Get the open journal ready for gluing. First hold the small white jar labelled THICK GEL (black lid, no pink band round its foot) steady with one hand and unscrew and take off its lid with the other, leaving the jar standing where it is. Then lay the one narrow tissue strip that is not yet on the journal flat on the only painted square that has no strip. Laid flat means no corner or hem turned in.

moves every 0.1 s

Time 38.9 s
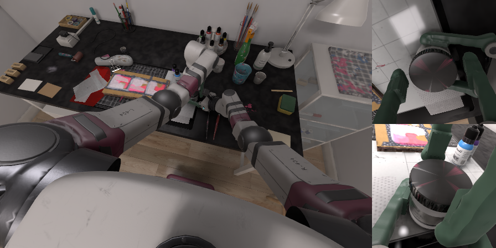C564 R503647368424533557560501580054e546591286 L505638366500600499593500464078e483582309

hold
hold
L500499500500500500468
hold
hold
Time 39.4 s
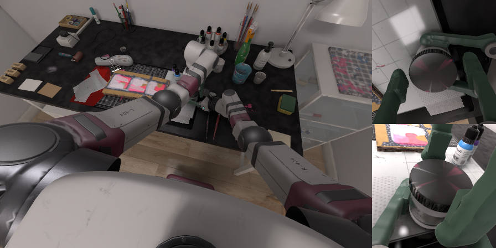C564 R503647368424533557560501580054e546591286 L505638366500600499593500464078e483581309

hold
hold
hold
hold
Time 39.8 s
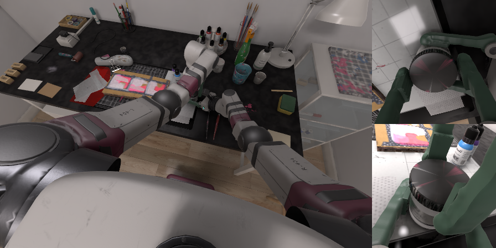C564 R503647368424533557560501580054e546591286 L505638366500600500593500464062e483581309

L501500499
hold
hold
hold
